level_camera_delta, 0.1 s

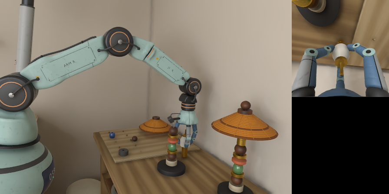R 186 372 923, -1 100 0, 0 0 100, 36, tips 0 -25 146, 24 14 146, -22 13 146. Base. Camera 1265, 1 19 98, 100 -3 0

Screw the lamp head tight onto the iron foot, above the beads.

R499474498500496500485t500520491i473484484m527485484 B500500500
